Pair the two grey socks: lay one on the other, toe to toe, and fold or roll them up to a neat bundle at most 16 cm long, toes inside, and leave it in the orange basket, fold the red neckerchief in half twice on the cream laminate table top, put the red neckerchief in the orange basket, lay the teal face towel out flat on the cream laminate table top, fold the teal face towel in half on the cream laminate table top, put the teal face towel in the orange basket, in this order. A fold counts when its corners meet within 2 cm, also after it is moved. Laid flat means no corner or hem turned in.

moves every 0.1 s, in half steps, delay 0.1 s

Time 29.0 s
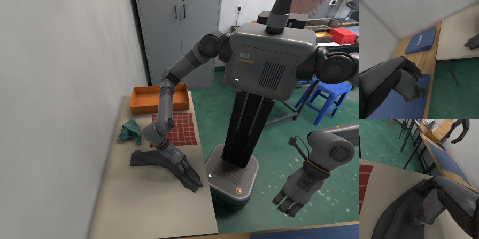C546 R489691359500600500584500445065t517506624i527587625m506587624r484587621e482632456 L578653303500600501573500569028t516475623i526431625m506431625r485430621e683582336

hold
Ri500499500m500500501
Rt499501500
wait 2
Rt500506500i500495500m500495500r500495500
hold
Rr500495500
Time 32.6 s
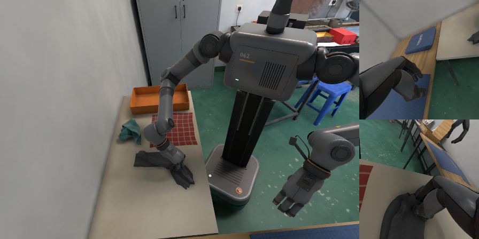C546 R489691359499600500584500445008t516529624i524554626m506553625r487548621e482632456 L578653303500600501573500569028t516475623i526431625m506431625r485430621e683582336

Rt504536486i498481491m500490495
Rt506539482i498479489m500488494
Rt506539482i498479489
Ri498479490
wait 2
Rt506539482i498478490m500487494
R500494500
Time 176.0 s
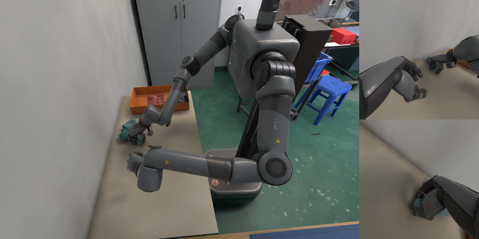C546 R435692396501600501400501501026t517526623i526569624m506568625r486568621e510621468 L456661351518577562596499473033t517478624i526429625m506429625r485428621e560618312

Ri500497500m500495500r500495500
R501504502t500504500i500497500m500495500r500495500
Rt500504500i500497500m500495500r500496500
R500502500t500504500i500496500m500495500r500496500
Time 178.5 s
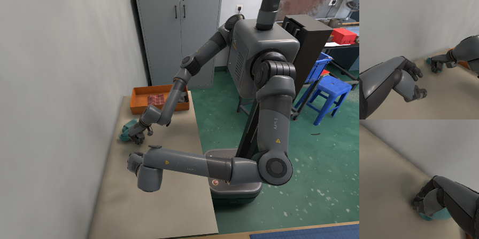C546 R435692396502600501400502501001t518536624i524553625m506554625r487547621e510621468 L456661351518577562596499473033t517478624i526429625m506429625r485428621e560618312

R498462501m500488494
R501446502498502501500
R501436502
R502434503498502501500
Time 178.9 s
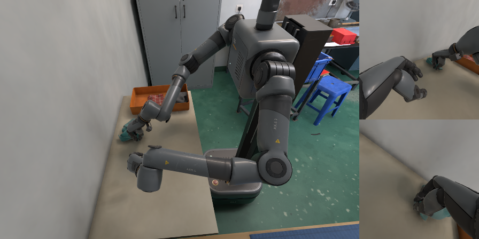C546 R435683396501600500400501502001t517536624i524553625m506555625r487547621e508619471 L456661351518576562596499473033t517478624i526429625m506429625r485428621e560618312

R505430504498504501500e484480524
R506422506497506502500e484478527
R509414506497506502500e485478526
R511410507497508502500e487480520
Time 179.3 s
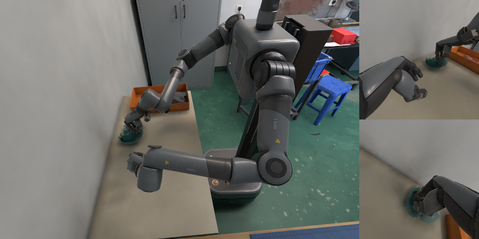C546 R436669397500600498400500504001t517536624i524553625m506555625r487547621e505616477 L456661351518576562596499473033t517478624i526429625m506429625r485428621e560618312

R513406509496508505500e487480520
R511404510496510505500e488478519
R511404510496510505500e489476512
R513406509495510503500e489476509
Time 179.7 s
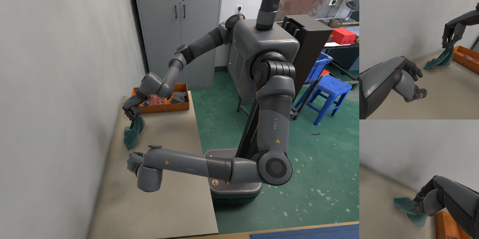C546 R438646399496600494401497511001t517536624i524553625m506555625r487547621e502611482 L456661351518576562596499473033t517478624i526429625m506429625r485428621e560618312

R513406509495508503500e490476506
R514404510496510505500e489474502
R513404509496510505500e489470498
R513406509496510505500e488468496
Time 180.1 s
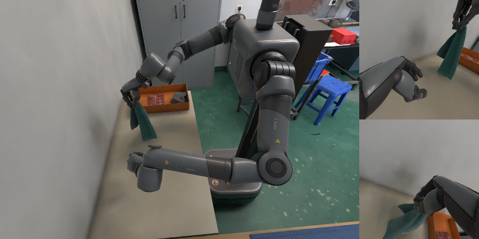C546 R441626401492599491402494519001t517536624i524553625m506555625r487547621e500606483 L456661351518577562596499473033t517478624i526429625m506429625r485428621e560618312

R513406509496508505500e488464496
R513406509496510505500
R511408510495510503500
R511414510495508503500
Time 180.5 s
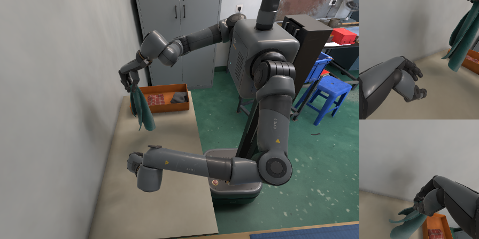C546 R443608402488599488404491525001t517536624i524553625m506555625r487547621e497599482 L456661351518577562596499473033t517478624i526429625m506429625r485428621e560618312

R510426508498506504500
R508448505499506503500
R506468501
hold
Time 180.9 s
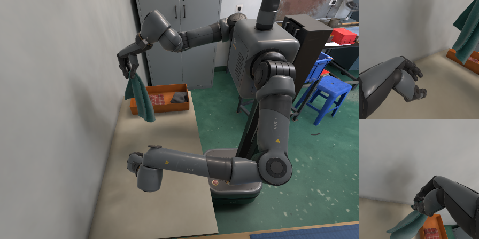C546 R445592404485598487405490530001t516536624i524553625m506555625r487547621e496593480 L456661351518577562596499473033t517478624i526429625m506429625r485428621e560618312

R500496500
hold
hold
hold
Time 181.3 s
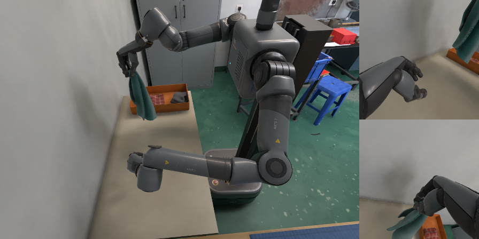C546 R445591404485598487405490530001t516536624i524553625m506555625r487547621e496592479 L456661351518577562596499473033t517478624i526429625m506429625r485428621e560618312

hold
hold
hold
R500500500498500501500
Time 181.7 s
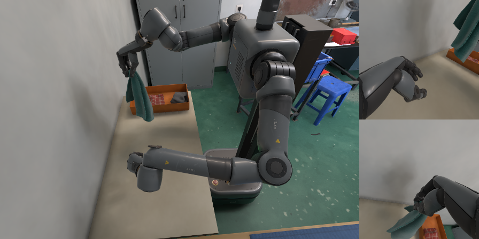C546 R445591404485598487405490530001t516536624i524553625m506555625r487547621e496592479 L456661351518577562596499473033t517478624i526429625m506429625r485428621e560618312

hold
hold
hold
hold
